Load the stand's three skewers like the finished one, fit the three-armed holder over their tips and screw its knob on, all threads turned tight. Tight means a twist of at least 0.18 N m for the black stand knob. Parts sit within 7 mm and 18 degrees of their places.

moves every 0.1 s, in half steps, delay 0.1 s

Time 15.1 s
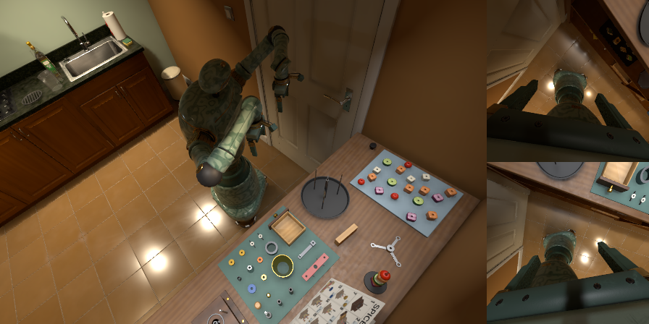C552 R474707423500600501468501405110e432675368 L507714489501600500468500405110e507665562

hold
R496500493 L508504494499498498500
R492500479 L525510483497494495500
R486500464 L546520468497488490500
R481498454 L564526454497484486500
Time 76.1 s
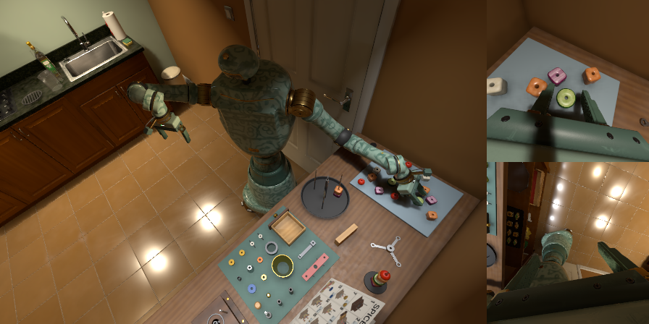C552 R388687426501600500405501532110e343656478 L641772373558572461443501418050e574750454

L498520501500498500497
L500512500500498500496
L501506502500500500497
L501502502
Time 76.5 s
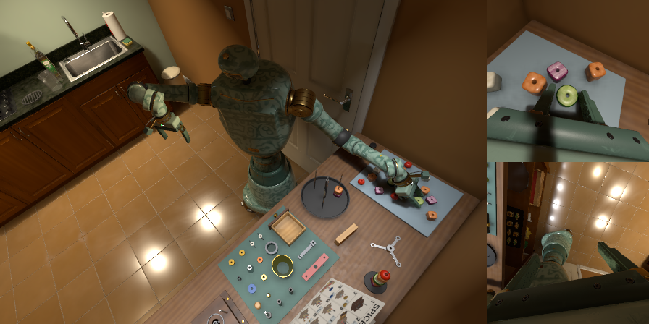C552 R388687426501600500405501532110e343656478 L641777373558572462444501417046e573751454

L500500500500500500497
hold
L500498500500500500497
hold
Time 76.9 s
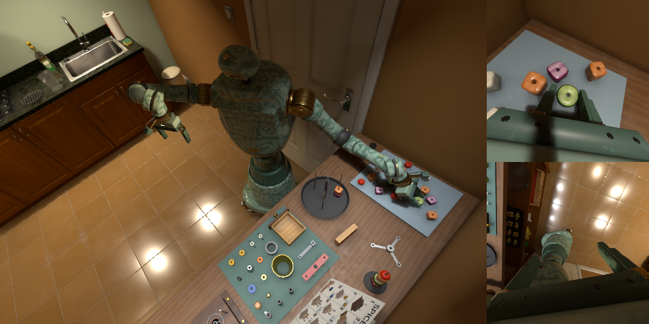C552 R388687426501600500405501532110e343656478 L641777373558572462444501417041e573751454

L501498502500500500497
hold
L500500500
hold
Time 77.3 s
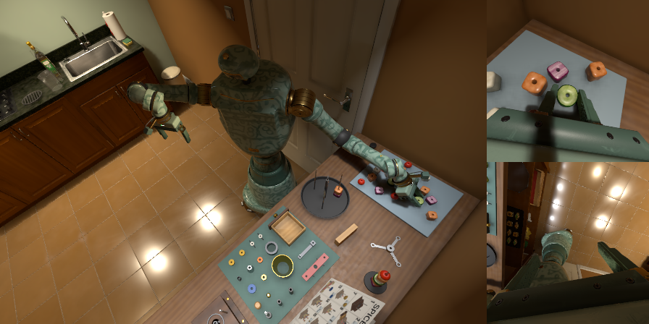C552 R388687426501600500405501532110e343656478 L641777373558572462444501417037e573751454

L500496500500500500497
L500476500
L498450501500502500500e513490498
L487424500500510500500e519484502
L472408498501520502500
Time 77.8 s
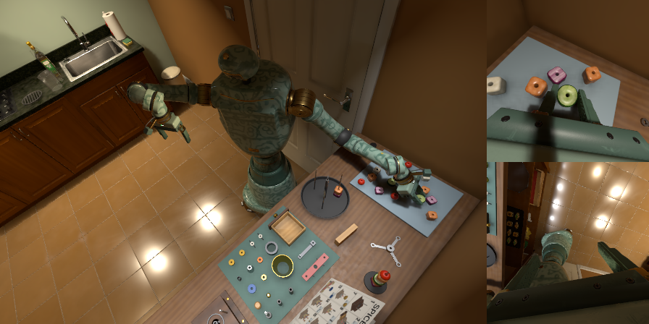C552 R388687426501600500405501532110e343656478 L641770373557572461443501418036e574750454

L458406497501530502500
L448418499503536501500
L441430503502540499500
L436440506500542500500
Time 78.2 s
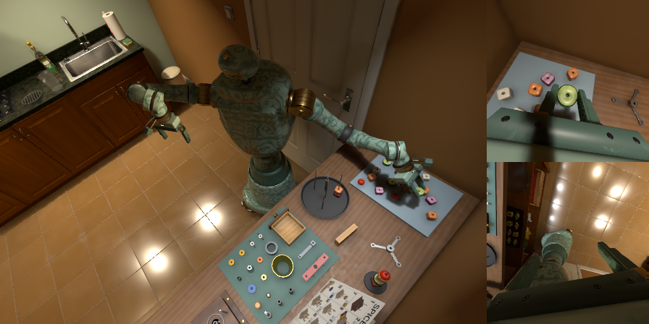C552 R388687426501600500405501532110e343656478 L632752372547573450427501432036e578747456

L435450508500542500500
L434456511501542502500
L433462514501542502500
L430466517500542500500
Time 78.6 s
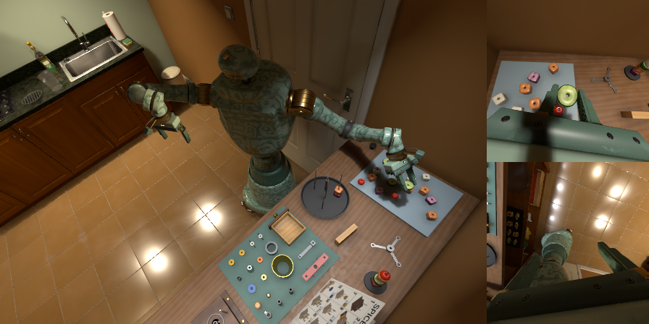C552 R388687426501600500405501532110e343656478 L619742374530573439410501456036e580745461

L429472518500542500500
L429476518498540501500
L429480518498540501500e502496521
L429482520500542500500e501496520
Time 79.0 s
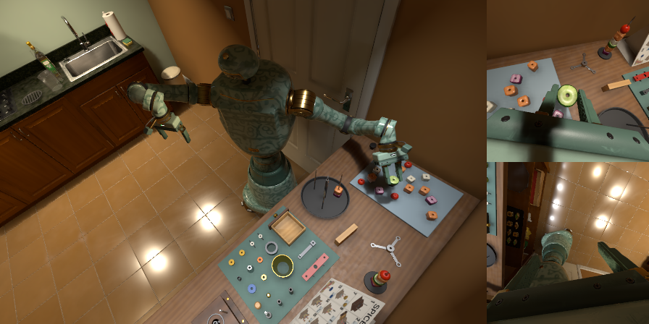C552 R388687426501600500405501532110e343656478 L606736377514573433402501480036e582743467

L428484521501542502500e503492519
L426486522499542503500
L426490522499542503500
L426490522498542501500
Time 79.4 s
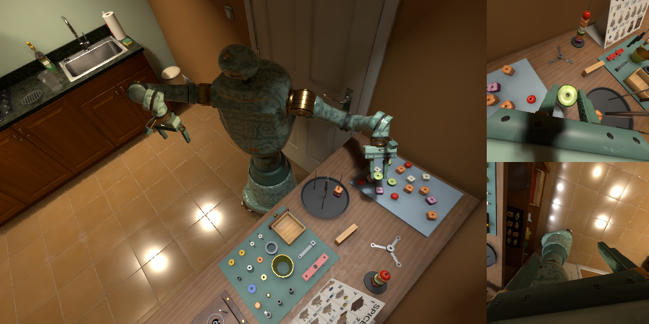C552 R388687426501600500405501532110e343656478 L591733381494572431400500509036e582741471

L428490521500542500500
L427490519501542502500e509490504
L429490518501542502500e510490497
L429490516501542502500e512492496
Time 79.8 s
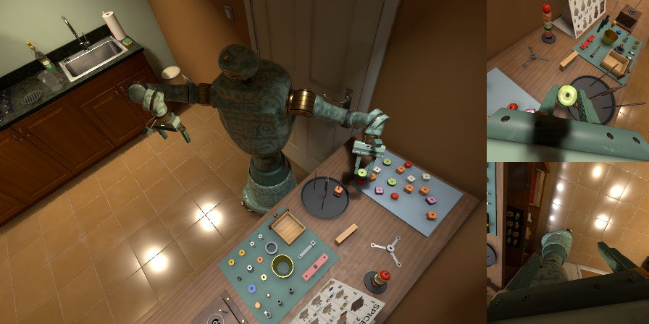C552 R388687426501600500405501532110e343656478 L574730385471572436409500541036e583739473

L431490515501540502500
L437490512501538502500
L453490508501530502500
L467494506501520502500
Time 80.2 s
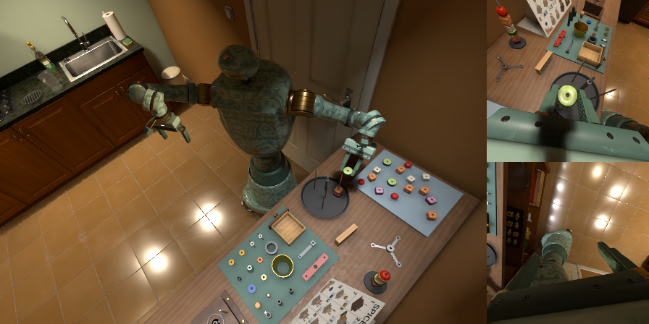C552 R388687426501600500405501532110e343656478 L562728388456572446421499562036e586736472

L484496504500510500500
L494498501
hold
hold
hold
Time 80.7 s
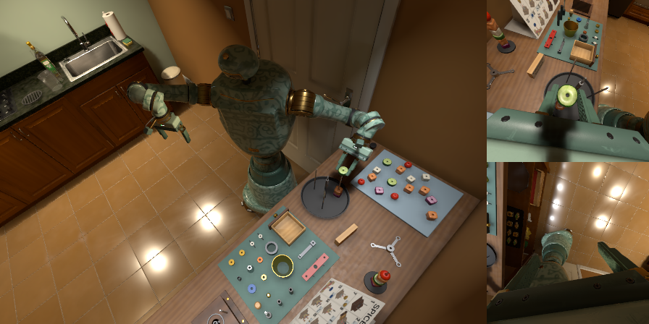C552 R388687426501600500405501532110e343656478 L558728388451572450428499569036e588735470

L501508502
L499518503
L498522501
L500522500e481522503
L503530501
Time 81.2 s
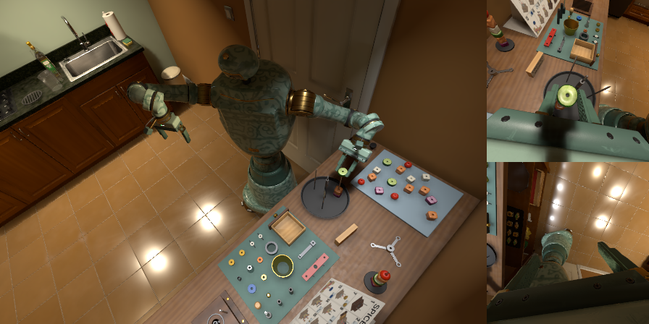C552 R388687426501600500405501532110e343656478 L557731388451572450428499569036e586737471

L501540502
L501558502
L500574500
L500584500e434556511
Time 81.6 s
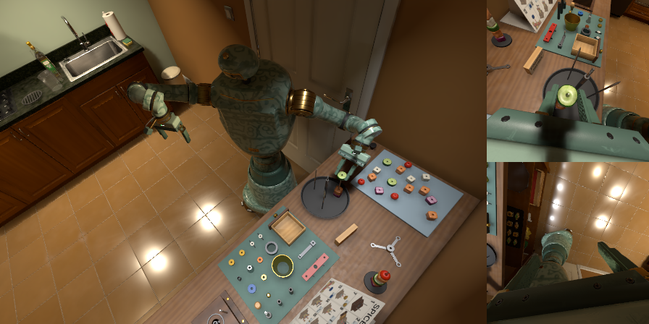C552 R388687426501600500405501532110e343656478 L558740389451572450428499569036e580743473

L503584501e429554507
L503576501
L501562502
L501544502
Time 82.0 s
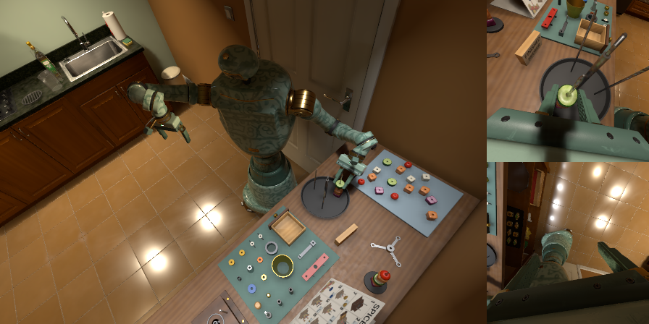C552 R388687426501600500405501532110e343656478 L557757389451572451428498570036e566754475

L500530500500500500514
L500514500
L501506502
hold
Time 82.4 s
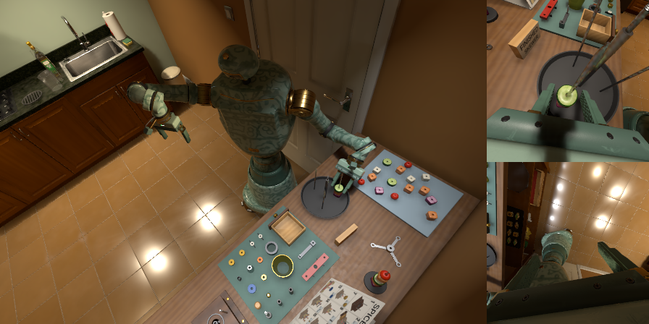C552 R388687426501600500405501532110e343656478 L557764389451572451428498570049e560757476

hold
hold
L509482509
L519466520500498500500e523482515
L529454530500492500500e528476524
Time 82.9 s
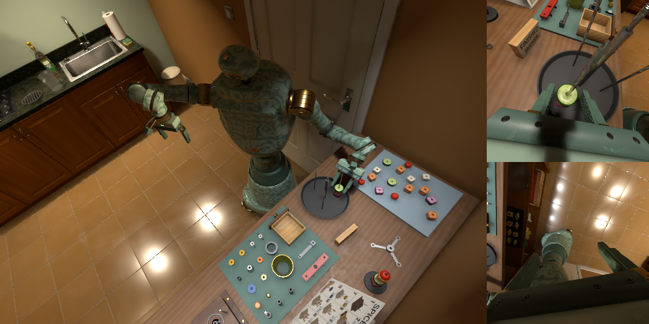C552 R388687426501600500405501532110e343656478 L558763390451572451428499570049e562756477

L534450532502484499500e526474529
L536458522502476499500
L539470510502468499497
L544482502502464499500
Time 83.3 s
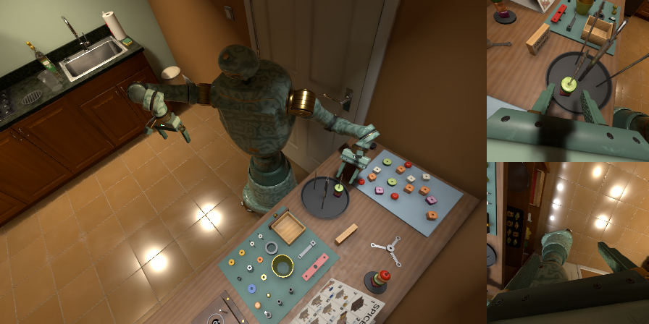C552 R388687426501600500405501532110e343656478 L565754395457573446421499561049e567751482

L553486498500462500497
L561488496499462498500e494506496
L569490494499462498497e497506490
L574496492500464500500e500506487
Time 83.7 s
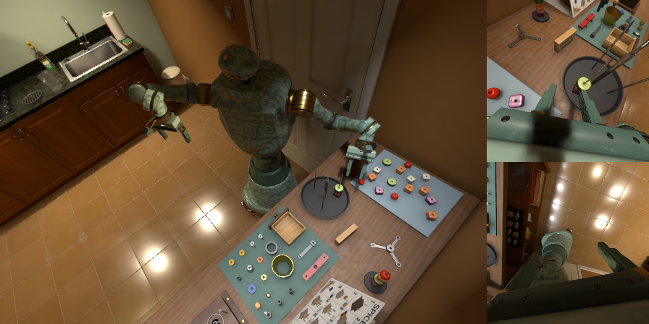C552 R388687426501600500405501532110e343656478 L576750395473573437408499538043e566751484

L580500491500464500500e500506482
L586504492500462500500e500508478
L589508495499462498500e498510474
L592512496499462498500e496512471
